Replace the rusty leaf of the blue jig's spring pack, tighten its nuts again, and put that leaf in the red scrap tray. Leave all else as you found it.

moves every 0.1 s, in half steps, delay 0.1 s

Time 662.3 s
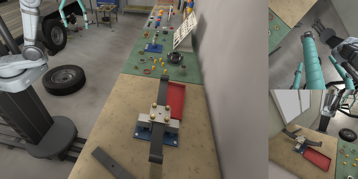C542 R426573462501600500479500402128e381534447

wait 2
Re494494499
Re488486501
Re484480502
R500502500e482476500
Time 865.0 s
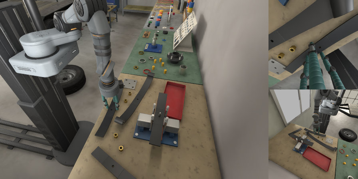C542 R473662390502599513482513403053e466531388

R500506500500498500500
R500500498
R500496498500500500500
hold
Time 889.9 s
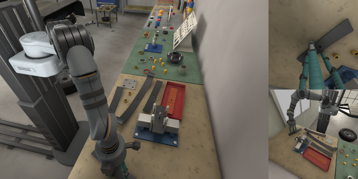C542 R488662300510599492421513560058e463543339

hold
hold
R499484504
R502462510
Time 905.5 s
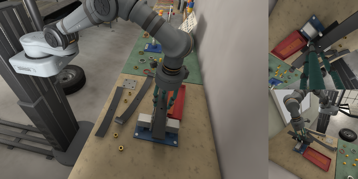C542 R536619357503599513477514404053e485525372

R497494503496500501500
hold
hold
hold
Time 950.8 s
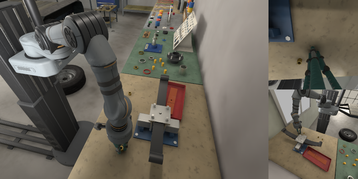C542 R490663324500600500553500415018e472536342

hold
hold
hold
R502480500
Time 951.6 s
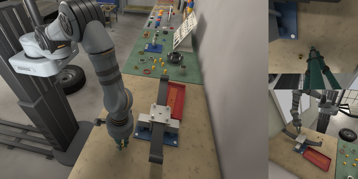C542 R491653324501600500559500420018e471529345

R529434510500464502500
R540440512500464500500
R544444515500464500500
R547448516502462500500
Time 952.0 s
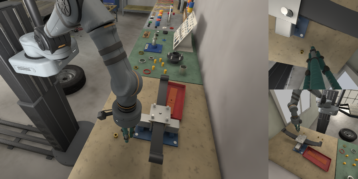C542 R499638327500600500579500439018e469520351

R549450516502462500500
R551450515500464500500
R551450515500464500500
R551450517500464500500
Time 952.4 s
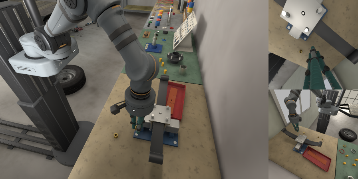C542 R509627330500600500593500463018e471517357

R551452517500462500500
R557464518500462500500
R564476520500464500500
R569488523500464500500
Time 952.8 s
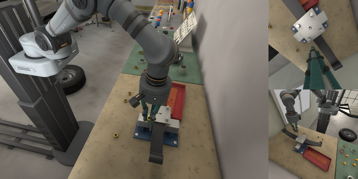C542 R521617334499600500600500491018e475518361

R569498523500464498500
R566506522500470498500
R562512519502476498500
R543518511500486498500
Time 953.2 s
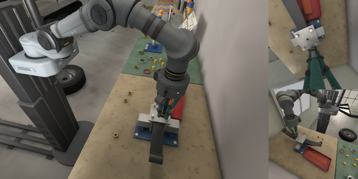C542 R536617340499600500599501516018e483529364

R521522503
R506512501
hold
hold
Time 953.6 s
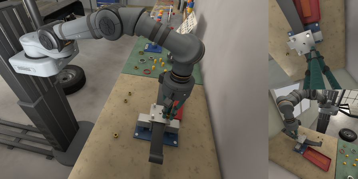C542 R540621341500600500598500520018e488536365

hold
R500502500
R500504500
R500504500
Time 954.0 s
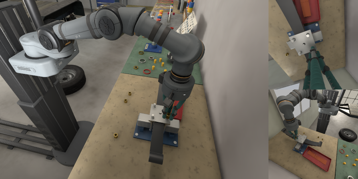C542 R540621341500600500598500520018e488536365

R500506500
R500510500
R500512498
R500512498
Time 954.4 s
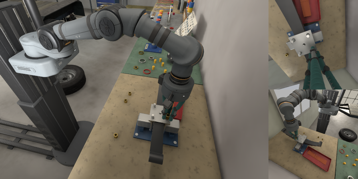C542 R540623341500600500598500520018e488537365

R500512500
R500510500
R500510500
R500512500
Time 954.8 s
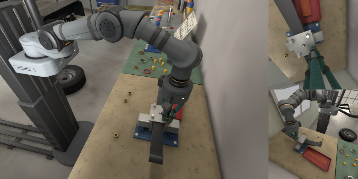C542 R540626341500600499598500520018e488538365

hold
R502508500
hold
R502502500
hold
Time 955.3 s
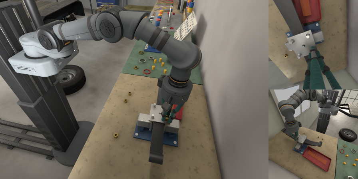C542 R540626341500600500598500520018e488538365

hold
hold
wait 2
R500502500500534500506
R500502500500572500500
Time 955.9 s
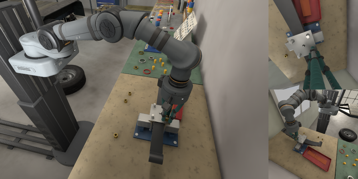C542 R540626341500600500598500520018e488538365

R500502500500594500500
R500502500500604500500
R500502500500610500500
R500502500500610500500
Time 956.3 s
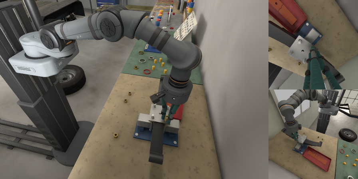C542 R540626341500600500590500456018e488538366

R500502500500610500500
R500502500500610500500
R500502500498608500500
R500502500498610500500
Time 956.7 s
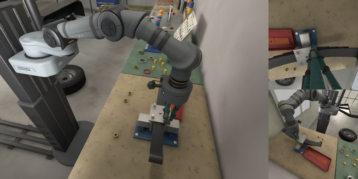C542 R540626341500600500527500404018e489538367

R500502500500610500500
R500502500500610500500
R500502500500610500500
R500502500500610500500
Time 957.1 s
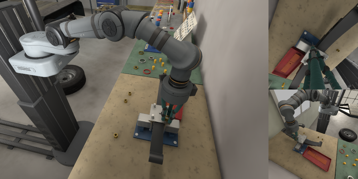C542 R540626341500600500447500415018e490539369

R500502500498610500500
R500502500498610500500e505518513
R500502500500610500500
R500502500498610500500
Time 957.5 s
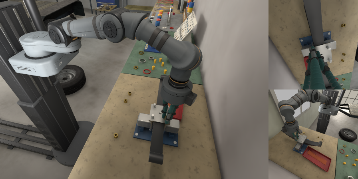C542 R540626340500600500402500482018e490541371

R500502500498610500500
R500502500500610500500
R500502500500610500500
R500502500498610500500
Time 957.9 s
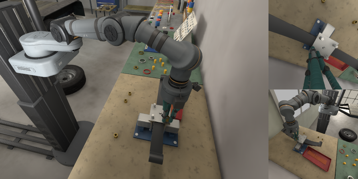C542 R540626340500600500428500569018e490545372

R500502500498610500500e504528507
R500502500500608500500
R500502500500598500500
R500502500498582502510
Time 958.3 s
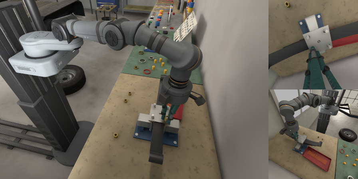C542 R540626340501600500492500600018e490549373

R500502500500546502500
R500502500500506500500
R500500500500466498500
R500500502500434500500
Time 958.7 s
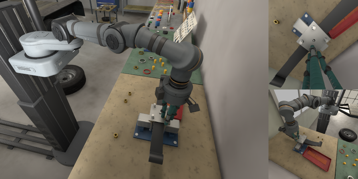C542 R540626340500600500528500596028e491552373

R500500500500410500500
R502500498502396500500
R500498500502392500500
R500498500500390500500e500482498
